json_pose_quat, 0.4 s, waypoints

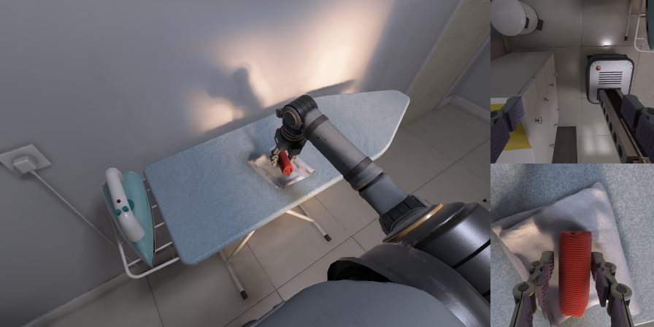R 487 -407 914, 20 -6 -98, -30 -95 0, 44. L 402 337 1198, 0 0 -100, 0 -100 0, 106. Camera 118 -41 1501, 55 -33 -77, -52 -85 0
{"right": {"position": [0.487, -0.407, 0.914], "rotation": [0.016, 0.983, -0.150, 0.102], "gripper": 0.044}, "left": {"position": [0.402, 0.337, 1.198], "rotation": [0.000, -1.000, 0.000, 0.001], "gripper": 0.106}}

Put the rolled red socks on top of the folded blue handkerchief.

{"right": {"position": [0.488, -0.406, 0.914], "rotation": [0.014, 0.983, -0.150, 0.102], "gripper": 0.064}, "left": {"position": [0.402, 0.337, 1.197]}}
